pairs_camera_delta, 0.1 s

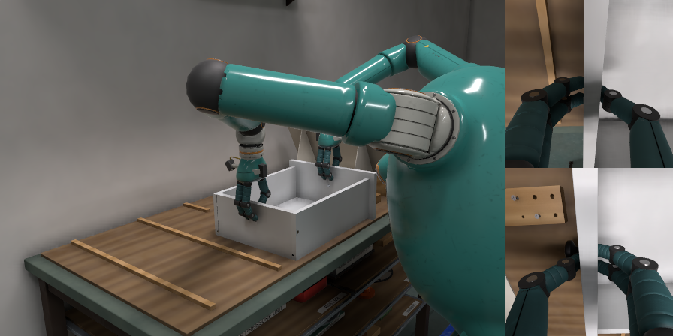R 239 20 1407, 4 97 24, -65 21 -73, 9, tips 0 -13 144, 12 14 146, -12 13 146. L 5 114 1150, 5 96 27, 67 -23 70, 9, tips 0 14 145, 12 -11 146, -12 -11 146. Base. Camera 480, -3 -97 -24

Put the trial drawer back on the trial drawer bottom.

R: position x=+0 y=-1 z=+0 rotation rx=+0.1 ry=+0.0 rz=-0.1 grip=-1 thumb thumb_x=+0 thumb_y=-2 thumb_z=+0 index index_x=+0 index_y=+2 index_z=+0 middle middle_x=+0 middle_y=+2 middle_z=+0 | L: position x=+0 y=+1 z=+0 rotation rx=+0.1 ry=+0.0 rz=-0.1 grip=-1 thumb thumb_x=+0 thumb_y=+2 thumb_z=+0 index index_x=+0 index_y=-1 index_z=+0 middle middle_x=+0 middle_y=-2 middle_z=+0 | base forward=+0 left=+0 turn_left=+0.0
